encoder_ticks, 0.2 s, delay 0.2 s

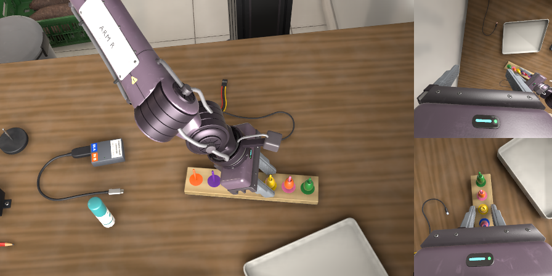R joints 28 39 -45 75 -56 -14 23, 509 -169 38, 18 46 -87, 94 -35 1, 36. L joints 48 -16 5 62 -37 -115 43, 627 76 292, 0 0 -100, 0 -100 0, 110. Torso joints 786. Camera 852 -297 873, -48 4 -87, 23 97 -8
2369,2491,1531,2896,1411,1891,2313,36,2600,1863,2110,2756,1630,734,2534,110,786

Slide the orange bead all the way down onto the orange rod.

2374,2514,1549,2951,1376,1880,2356,36,2599,1863,2110,2756,1629,734,2534,110,786
